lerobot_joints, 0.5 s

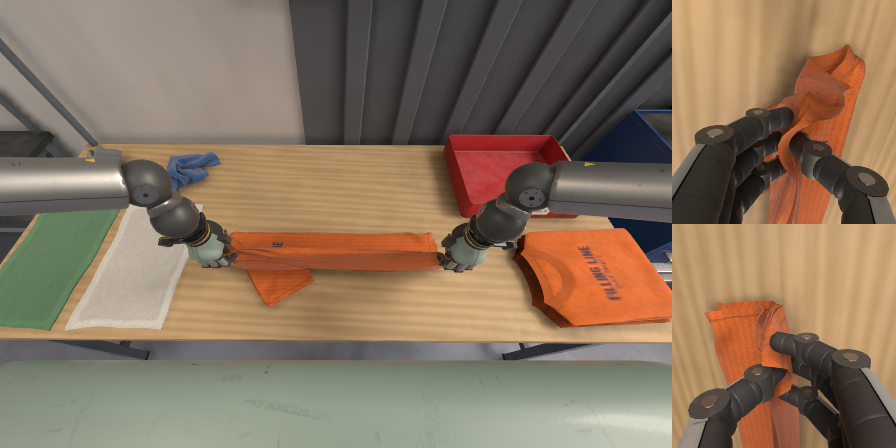R joints 94 60 -122 123 -59 -21 -32, 429 -291 947, 16 0 -99, -99 0 -16, 1, tips 0 -7 145, 23 -1 144, 0 12 148, -23 -1 144. L joints 96 58 -124 121 -58 -21 -32, 437 288 946, 16 0 -99, 99 0 16, 2, tips 0 13 145, 23 -2 145, 0 -6 148, -23 0 147. Torso joints 869. Base. Head 0 57. Camera 125 0 1582, 54 0 -84, 0 -100 0
{"right_j1.pos": 93.9, "right_j2.pos": 59.7, "right_j3.pos": -122.4, "right_j4.pos": 122.6, "right_j5.pos": -58.6, "right_j6.pos": -21.5, "right_j7.pos": -32.3, "right_grip.pos": 0, "right_thumb_x.pos": 0.0, "right_thumb_y.pos": -6.6, "right_thumb_z.pos": 144.7, "right_index_x.pos": 23.0, "right_index_y.pos": -1.1, "right_index_z.pos": 143.7, "right_middle_x.pos": 0.0, "right_middle_y.pos": 11.6, "right_middle_z.pos": 147.9, "right_ring_x.pos": -23.0, "right_ring_y.pos": -0.8, "right_ring_z.pos": 144.3, "left_j1.pos": 95.5, "left_j2.pos": 57.7, "left_j3.pos": -124.4, "left_j4.pos": 121.4, "left_j5.pos": -57.5, "left_j6.pos": -20.5, "left_j7.pos": -31.6, "left_grip.pos": 1, "left_thumb_x.pos": 0.0, "left_thumb_y.pos": 12.9, "left_thumb_z.pos": 145.2, "left_index_x.pos": 23.0, "left_index_y.pos": -2.0, "left_index_z.pos": 145.3, "left_middle_x.pos": 0.0, "left_middle_y.pos": -6.4, "left_middle_z.pos": 147.7, "left_ring_x.pos": -23.0, "left_ring_y.pos": -0.3, "left_ring_z.pos": 146.6, "t1.pos": 868.8, "forward.pos": 0.0, "left.pos": 0.0, "turn_left.pos": 0.0, "pan.pos": 0.0, "tilt.pos": 57.3}

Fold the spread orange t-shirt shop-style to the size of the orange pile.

{"right_j1.pos": 88.5, "right_j2.pos": 62.1, "right_j3.pos": -124.3, "right_j4.pos": 125.4, "right_j5.pos": -52.5, "right_j6.pos": -30.6, "right_j7.pos": -35.3, "right_grip.pos": 0, "right_thumb_x.pos": 0.0, "right_thumb_y.pos": 7.3, "right_thumb_z.pos": 137.5, "right_index_x.pos": 23.0, "right_index_y.pos": -2.4, "right_index_z.pos": 143.6, "right_middle_x.pos": 0.0, "right_middle_y.pos": -0.7, "right_middle_z.pos": 143.7, "right_ring_x.pos": -23.0, "right_ring_y.pos": -3.3, "right_ring_z.pos": 143.1, "left_j1.pos": 88.3, "left_j2.pos": 60.9, "left_j3.pos": -123.6, "left_j4.pos": 124.5, "left_j5.pos": -53.1, "left_j6.pos": -30.1, "left_j7.pos": -34.5, "left_grip.pos": 0, "left_thumb_x.pos": 0.0, "left_thumb_y.pos": -2.8, "left_thumb_z.pos": 137.4, "left_index_x.pos": 23.0, "left_index_y.pos": 3.1, "left_index_z.pos": 143.7, "left_middle_x.pos": 0.0, "left_middle_y.pos": 3.7, "left_middle_z.pos": 143.2, "left_ring_x.pos": -23.0, "left_ring_y.pos": 6.8, "left_ring_z.pos": 143.2, "t1.pos": 867.3, "forward.pos": -0.2, "left.pos": 0.0, "turn_left.pos": 0.0, "pan.pos": 0.0, "tilt.pos": 57.3}
